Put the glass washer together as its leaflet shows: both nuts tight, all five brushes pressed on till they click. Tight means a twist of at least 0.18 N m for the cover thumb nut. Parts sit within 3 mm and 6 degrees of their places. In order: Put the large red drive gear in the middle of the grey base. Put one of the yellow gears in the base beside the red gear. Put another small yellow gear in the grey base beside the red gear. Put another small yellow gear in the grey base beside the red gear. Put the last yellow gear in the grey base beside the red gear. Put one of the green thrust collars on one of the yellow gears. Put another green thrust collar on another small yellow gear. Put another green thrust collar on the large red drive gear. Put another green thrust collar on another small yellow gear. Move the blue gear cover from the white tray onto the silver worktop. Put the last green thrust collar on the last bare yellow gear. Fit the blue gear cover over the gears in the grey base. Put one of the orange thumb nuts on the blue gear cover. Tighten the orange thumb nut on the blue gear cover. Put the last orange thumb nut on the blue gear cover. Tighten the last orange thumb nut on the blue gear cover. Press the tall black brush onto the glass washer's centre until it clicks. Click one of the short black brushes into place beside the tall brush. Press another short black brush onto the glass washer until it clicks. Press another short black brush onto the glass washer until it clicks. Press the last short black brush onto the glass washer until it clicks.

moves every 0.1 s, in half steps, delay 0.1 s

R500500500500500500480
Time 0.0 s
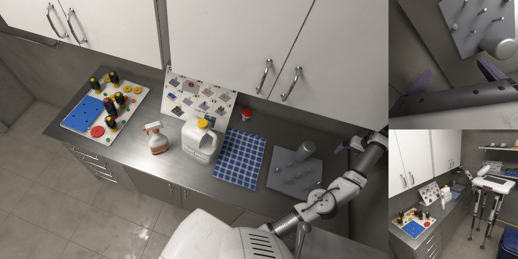C558 R683728357500600499414500551110e624703298

R498506493499494502500
R495518482501486504500
R492530469502476507500
R489540459504468509500
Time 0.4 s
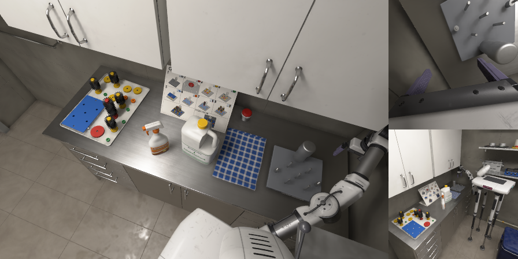C558 R683730354498600499411499545105e625702294

R486544454503462511500
R486546453503460511500
R486546453503460513500
R488548453503462513500
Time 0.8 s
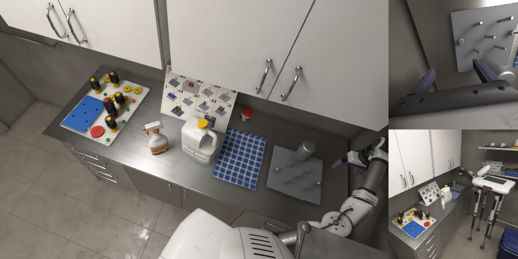C558 R680740345491600500402491520090e630701278

R488548455503462511500
R488546455501462511500
R487542457499462510500
R488538461497462510500
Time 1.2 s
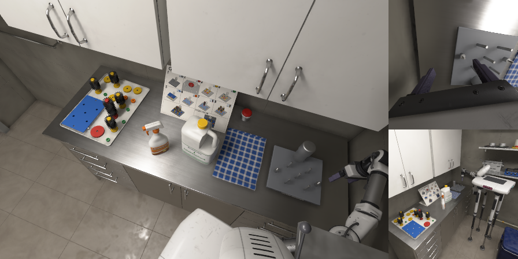C558 R678748337484599498401484497090e633705267

R489530472494462507500
R492520485490462506500
R482506503489462501500
R465496519490464497500
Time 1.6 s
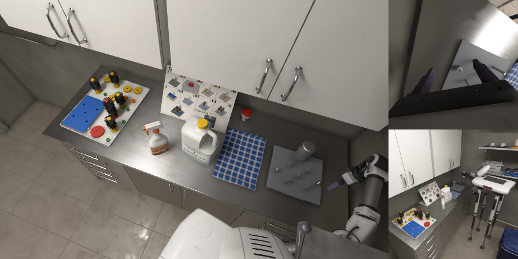C558 R676755331480597488408477468090e635708264

R444490528495462495500
R425492529499462496500
R411496527504462499500
R404498525508462500500e504506472
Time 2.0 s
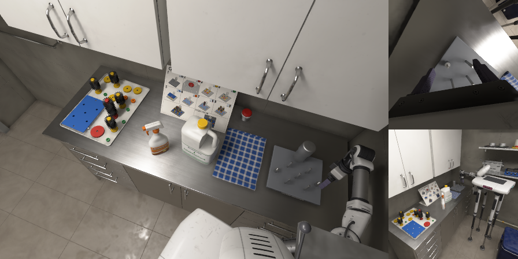C558 R666753336487597481417479448090e633704266

R400500524512462503500e508514471
R398502523512462503500e505510476
R396502523512462503500e502506484
R394502522512462503500e513528491
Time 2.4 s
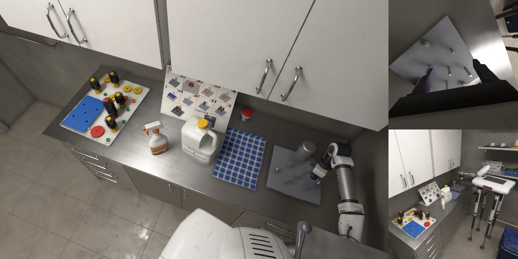C558 R643754341491598485437483424090e633705261

R396502523513462504500e515530500
R396502523513462504500e510522507
R394500522512462503500
R394500522512462503500
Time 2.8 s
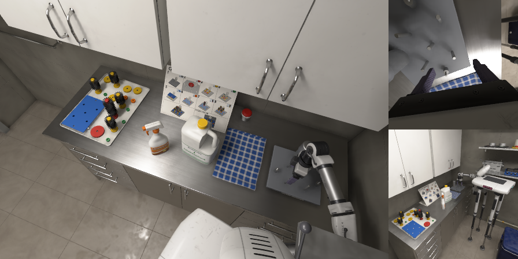C558 R625754344493599491457488411090e635709260

R394502522512462503500
R395502520512460503500
R394502516512460503500
R391500511512462503500e502510536
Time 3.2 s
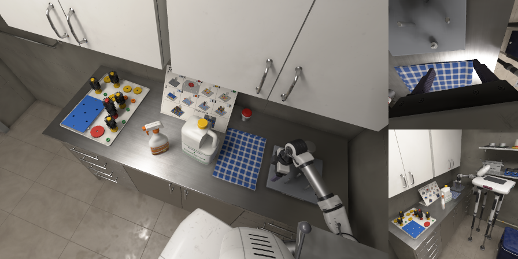C558 R601755349493600497486496401090e635709265

R389500504512462503500
R388500500512462503500
R386500491512462503500
R384500484512462503500e499522556
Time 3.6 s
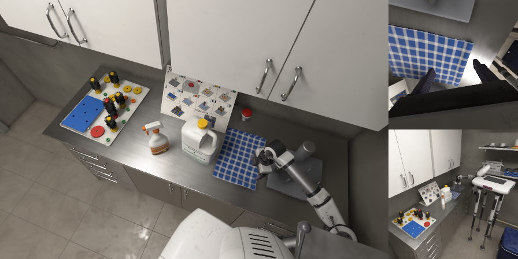C558 R578755350491600503513504401090e635710273

R382498475512462503500e500534566
R383498472509462505500e494524567
R385498466509462505500e483500560
R384498461510464503500e475488561
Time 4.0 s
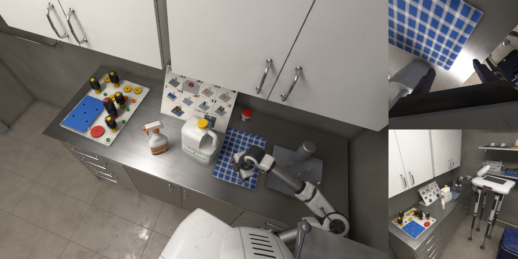C558 R555755344488599508539512409090e634714285

R385496459510464503500
R385498457509464505500e459484574
R387498458507464504500e455504595
R387498458507466504500e443504600
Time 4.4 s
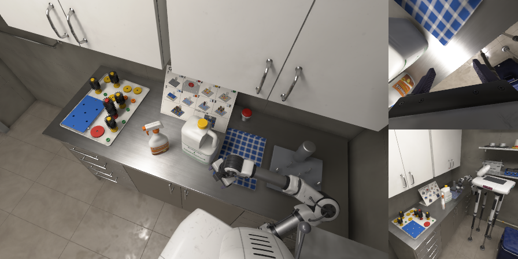C558 R532754336484598511560519422090e628711298

R385498459508464502500e428506609
R385496459510464503500e415500603
R385496457509464505500e407498594
R389498459509466505500e398504590
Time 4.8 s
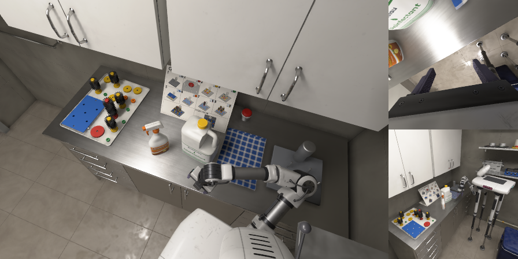C558 R509754328480597512577524441090e613711320

R404498463507470504500e405502571
R425498473506476502500e424496549
R455498483504486501500
hold
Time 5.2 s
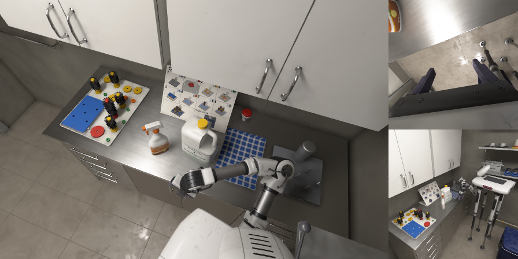C558 R491753321476596512587527459090e594710334

hold
hold
hold
hold
B499503498
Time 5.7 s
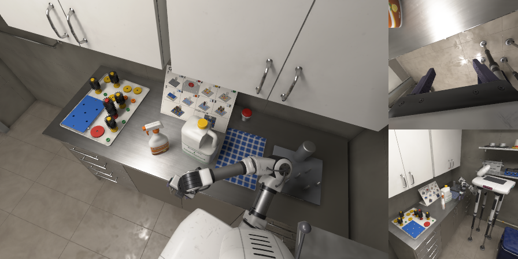C558 R490753320475596513587528460090e592710335

B498505497
B498505497
hold
R500500500 B499501499
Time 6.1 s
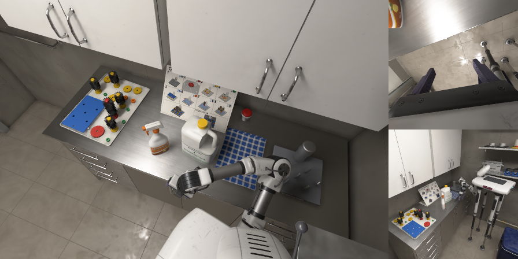C558 R489753321475596513587528459090e591710335

B499501499
B499503498
B499504498
B498505497
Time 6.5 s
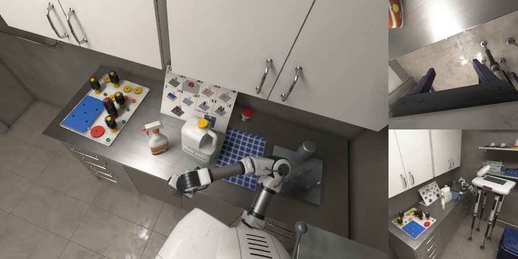C558 R489753321475596513587528459090e591710335

B498505496
B497506496
B497507495
B497508495
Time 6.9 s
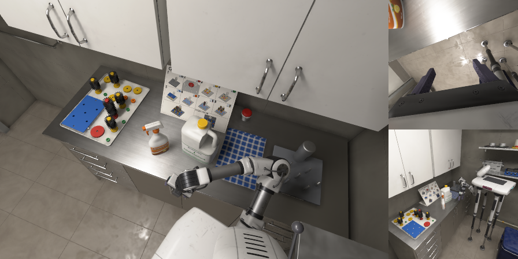C558 R487753322475596513586528458090e590710334

B497508494
B496509495
B496509494
B496510494
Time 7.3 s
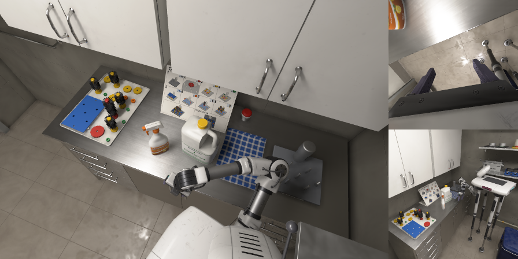C558 R486753323476596513586528456090e588710334

B496510493
B496511493
B496511493
B496511493
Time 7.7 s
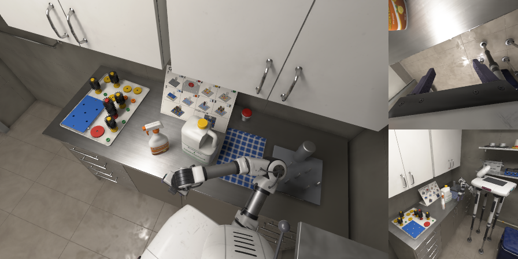C558 R483753324476596514585528455090e586710333

B495510493
B495510493
B496511493
B496511493
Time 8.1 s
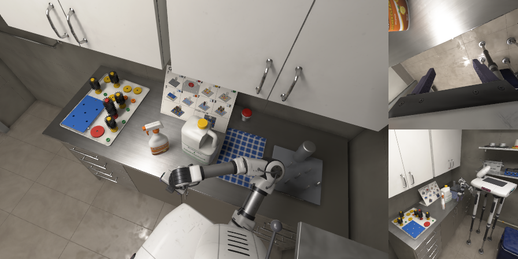C558 R481753325476596514584528453090e584710333

B496510494
B496509494
B496509494
B496509494
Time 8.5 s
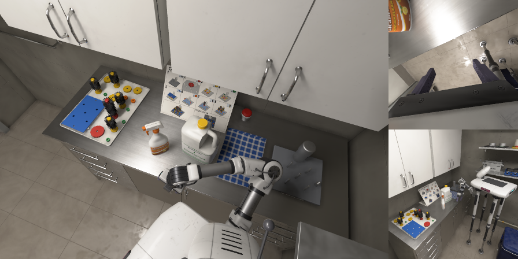C558 R479753327476596515583528452090e582710332

B497508495
B497507495
B497507496
B498506496
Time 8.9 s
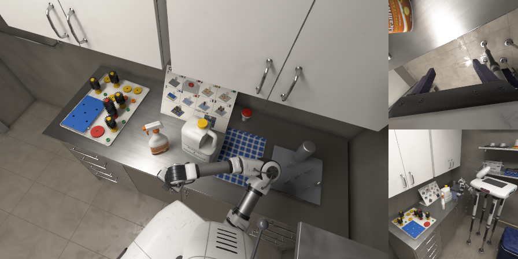C558 R477753328477596515582528450090e580710332

B498505497
B498504497
B498503498
B499503498
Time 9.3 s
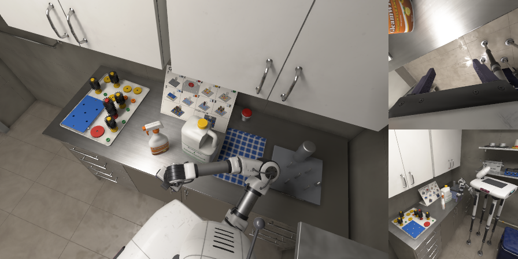C558 R476753329477596515582528450090e579710332

hold
hold
hold
hold
hold
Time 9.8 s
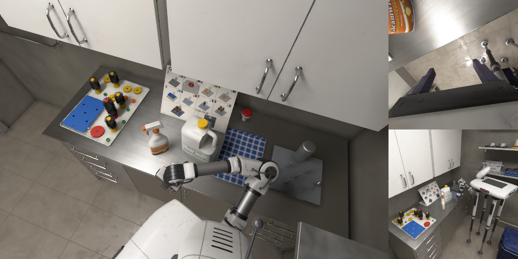C558 R476753329477596515582528449090e578710332

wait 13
R504498501
R524490503504494499500
R548478505508486500500
R574466508515478500500
R592458511516474500500
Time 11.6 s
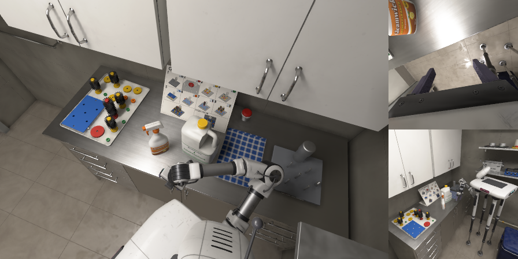C558 R482750330476595517585530456090e583712329

R601456512519472499500e581566448
R603454512519472499500e572574450
R601456512519472499500
R597458510517472499500e558552435
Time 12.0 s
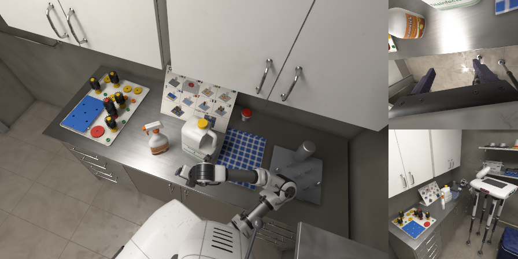C558 R502741332471593524591534477090e599724319

R578466509513478497500e548524432
R555474505509484498500e530512450
R528486504504492499500
R510496501502496499500
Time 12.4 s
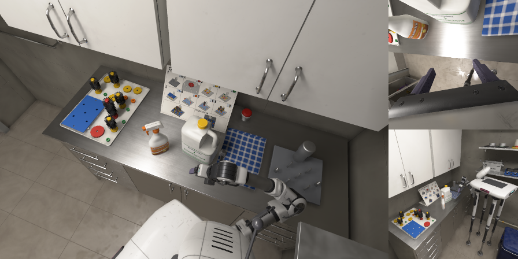C558 R515735334468591527593535493090e609732307

hold
hold
hold
B500501500
B498505500
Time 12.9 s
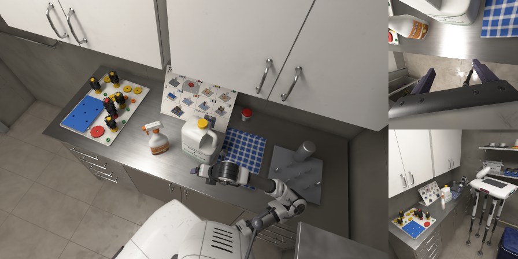C558 R516735334468591528594535495090e610732306

B496510500
R498500501 B494516499
B493522499
B491527498
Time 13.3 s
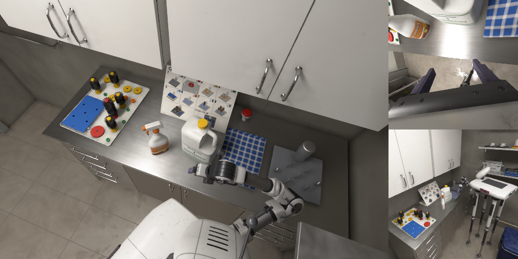C558 R513735335468591528594535495090e606732307

B489532499
B487536499
B486539498
B485541498
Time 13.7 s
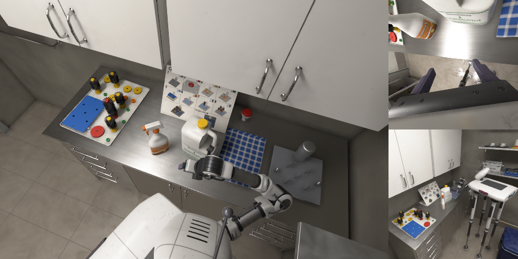C558 R501735339468591528594535494090e594732311

B485543498
B484545498
B484546498
B484546498
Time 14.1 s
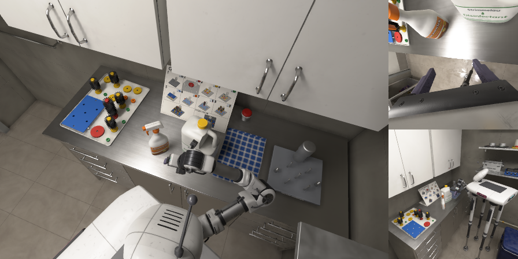C558 R484735345468591528594535494090e577732316

B485545498
B485543498
B486541498
B486538498
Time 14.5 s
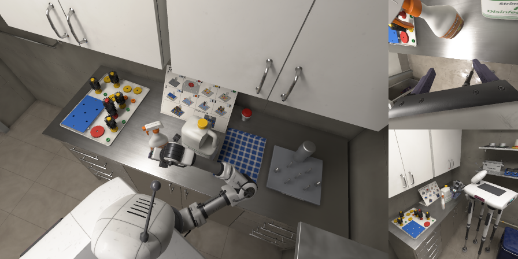C558 R466735351468591528594535493090e559732322

B488534499
B489530499
B491525499
B493520499
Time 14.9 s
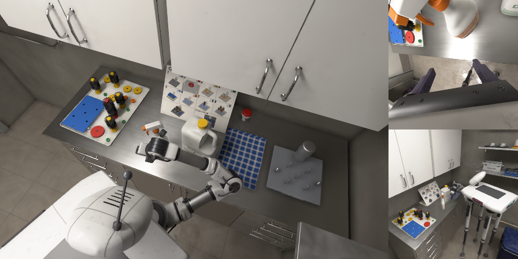C558 R452735356469591528594535493090e545732326

B495515499
B497510500
hold
B496504500
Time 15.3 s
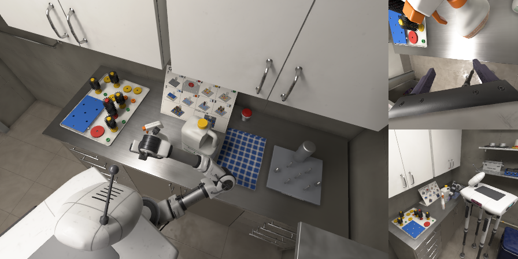C558 R446735358469591528594535492090e539732329

B490509499
B482517498
B475524498
B469530497
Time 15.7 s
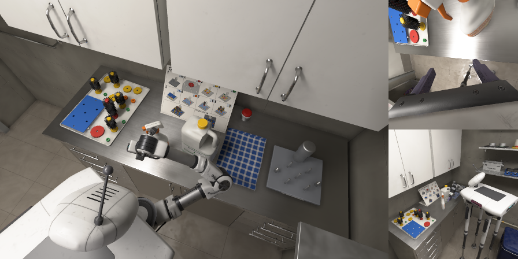C558 R443735358468591528593535492090e534732328

B464535497
B460539497
B457542497
B455543496
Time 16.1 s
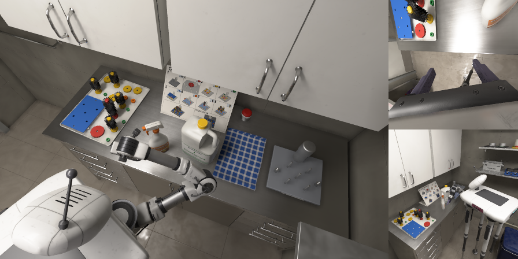C558 R423735355469591529593535492090e516732324

B454544496
B455543496
B457542496
B460539496
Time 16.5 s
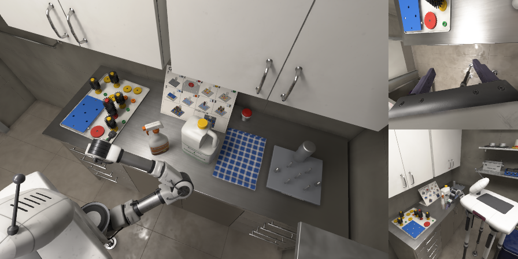C558 R399735352469591529593535491090e491732320

B464535497
B469530498
B475524498
B481518498
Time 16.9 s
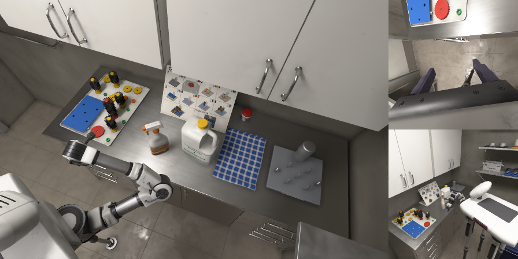C558 R379735350470591529593535490090e471732317

B488511499
hold
hold
hold
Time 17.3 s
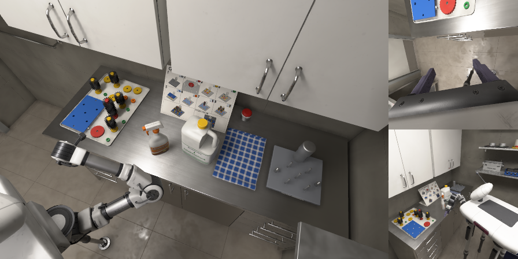C558 R372735349470591529593534489090e464732316

hold
hold
R497508526497496495500e500478494
R495518557494492490500e492468506
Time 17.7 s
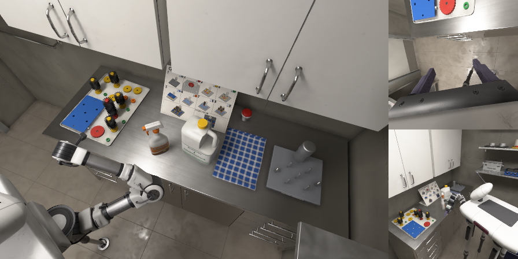C558 R372735349470591529593535489090e464732316

R492526587489488487500
R492532604488486484500
R491536614488486482500
R489536615489486480500e451458557
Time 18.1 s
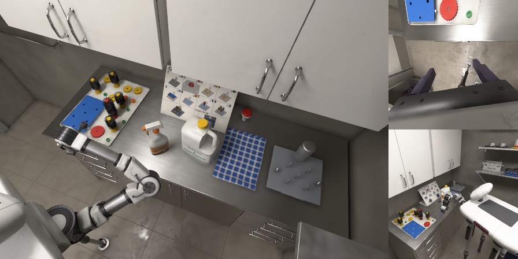C558 R371739364475595521596526495090e460727322

R489534615489484480500e445454557
R491534614489484480500e439470564
R493534614488484482500
R491536614488486482500
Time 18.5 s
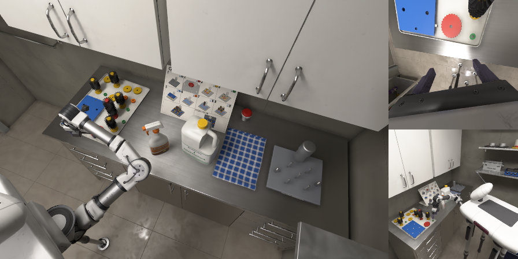C558 R369746387486599510599513504090e448721335

R491536607490486483500
R493538593492488483500
R495542563495492488500
R497544532
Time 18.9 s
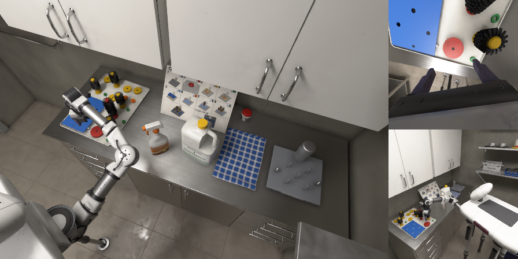C558 R367753408497600501599502513090e433720349

R499532512501498498500
hold
R500502500
hold
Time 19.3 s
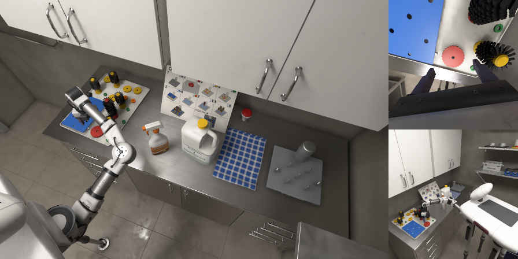C558 R367759412500600500599500515090e430722351

hold
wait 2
R501526498
R499554496
R499582496
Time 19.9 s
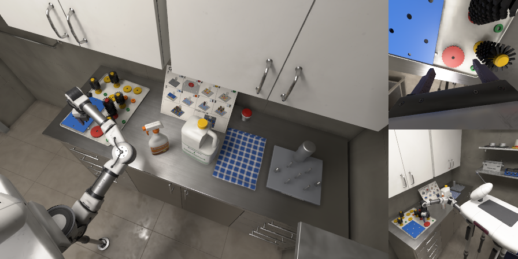C558 R367761412500600500599500515090e431723351

R497588495
R499576496
R501554498e508536502
R500526500e504520501
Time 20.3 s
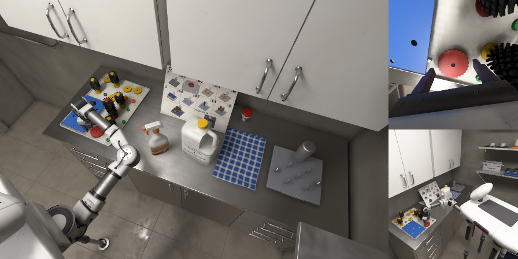C558 R366776411500600500599500515090e434731351

R500510500
hold
R500500500500500500476
hold
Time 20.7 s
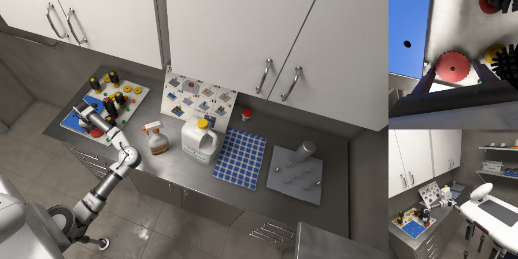C558 R367781411500600500599500515090e434733351

hold
hold
hold
hold
hold
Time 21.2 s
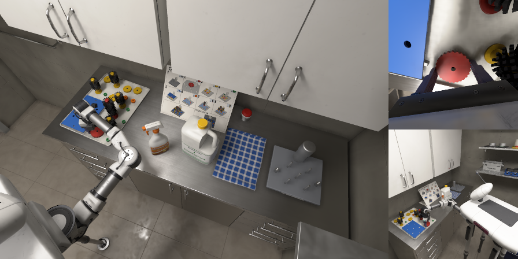C558 R366781411500600500599500515077e434733351

hold
R507480491504498499500
R514458479507496498500
R526436459514490496500
R535426441521484493500
R547424430524482490500
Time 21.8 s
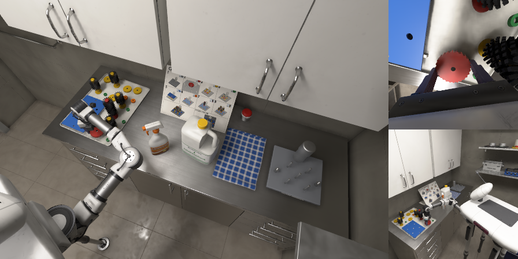C558 R369774407502600505598498518077e438729348

R556426426522486489500
R564432427521488491500e565476416
R570438426521492493500
R575442425519494493500
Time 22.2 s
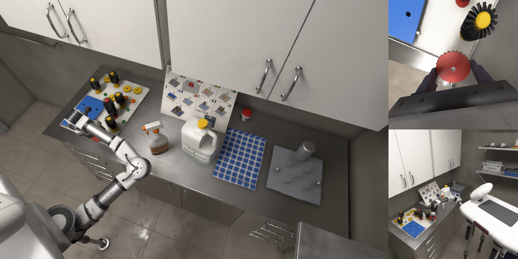C558 R380759393506597522595488527077e451721332

R579444426519496493500
R581446427519496493500e552490380
R583450428517496492500e545486367
R581450425517498492500e537498367
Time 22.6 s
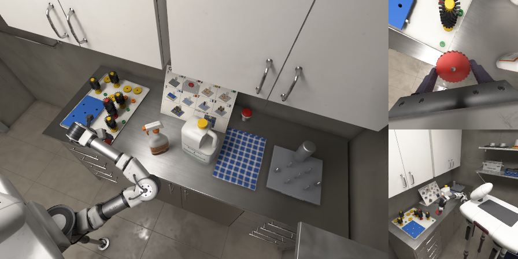C558 R395748378510593536594479528077e463720310

R581450427519498493500e532518370
R583450426519498493500e520514356
R585450426517498492500e513524358
R583448426517498492500
